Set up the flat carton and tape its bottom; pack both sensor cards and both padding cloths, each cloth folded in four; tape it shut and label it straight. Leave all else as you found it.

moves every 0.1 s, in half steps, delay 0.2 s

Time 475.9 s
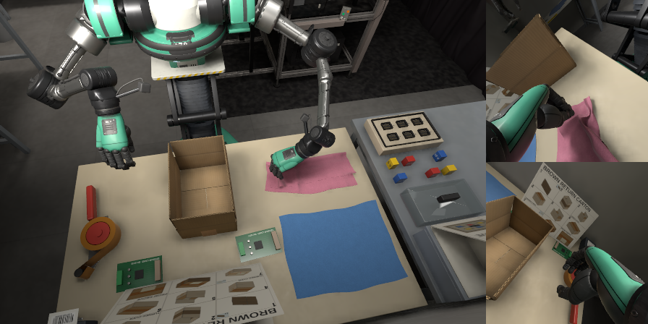C559 R420666353500600500516500401033t515522624i521571625m504571625r488571622l473574609e347656409 L532715371497600499598503517000t513449622i522450625m504450626r487453621l473451609e564651452

Lt501500498i500505498m500501499
Li500505498m500501499
hold
Lt500499499i499503499m499500500
Lt500502500i500501500m499499501
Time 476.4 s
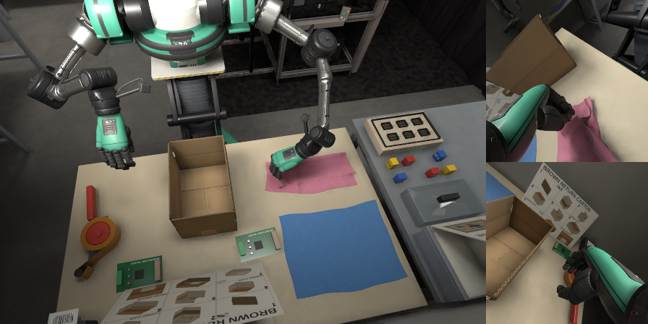C559 R420666353500600500516500401033t515522624i521571625m504571625r488571622l473574609e347656409 L532715371497600499598503517000t514452622i523449626m504450625r487449621l473447609e564651452

Lt500506501i500498501m499496501r500497500l499497501
L501500498500500497500t500509501i500497501m500495501r500496500l500496500
L503500497501500496500t500516502i501489502m499490501r500491500l499492500
L503502497501500496500t500507501i500495500m500496500r500496500l500496500
L503506497t500508501i500490501m501493500r500493500l500493500
L501508498t501509501i499488499m501490500r500490500l500491500
